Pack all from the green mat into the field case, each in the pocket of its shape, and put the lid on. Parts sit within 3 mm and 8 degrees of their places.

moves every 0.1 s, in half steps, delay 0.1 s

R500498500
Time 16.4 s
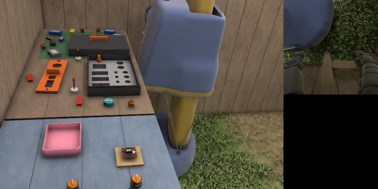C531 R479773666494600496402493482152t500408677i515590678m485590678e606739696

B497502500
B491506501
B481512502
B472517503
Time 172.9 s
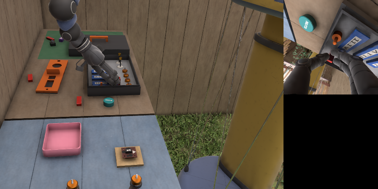C531 R483640502562578511451526583007t500484677i515508677m485519679e461501570

Rt500496500i500505500m500504500
Rt500494500i500510501m500505500
Rt500496500i500509501m500501500
Ri500507501m500499500
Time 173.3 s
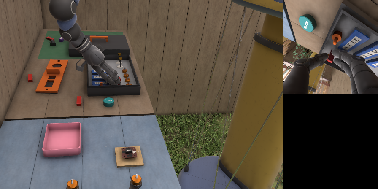C531 R483640502562578511451526583018t500479677i515516677m485523679e461501570

hold
hold
R502488499i500501500
R501474498500502500500
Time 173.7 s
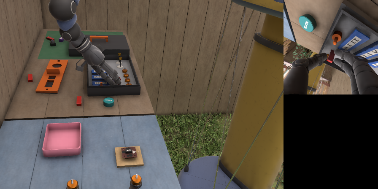C531 R483639502562578511451526583021t500478677i515520678m485522679e461500570

R495460494499512504500
R486454490499530510500
R479456485500542515500
R478466483500548515500
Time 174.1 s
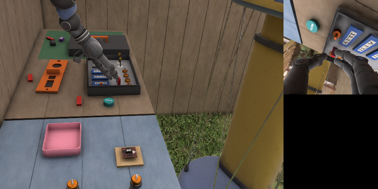C531 R480631500558582500466524591021t500478677i515521678m485521679e463497584

R477476478501552517500
R475484478503552518500
R478488476505552516500
R478492476505552516500
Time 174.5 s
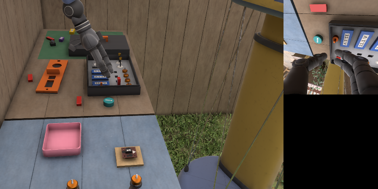C531 R474628495544588483499519598021t500478677i515521678m485521679e467497599

R477492478507552517500
R479494479508552515500e510500528
R478496476510552514500
R478496476512552514500
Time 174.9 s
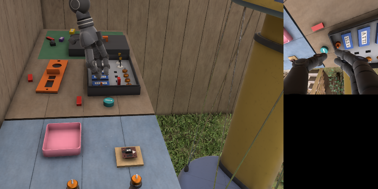C531 R468627490526593476535514593021t500478677i515521678m485521679e469497605

R478498476513550512500
R476498476514550510500
R476500476516550509500
R479502475516552509500
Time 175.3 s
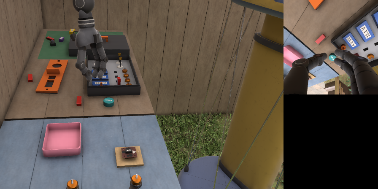C531 R462628485510597479566509575021t500478677i515521678m485521679e468499601

R479506475517552507500
R477508474517550505500e483508438
R477514474518550503500
R477518474518550501500
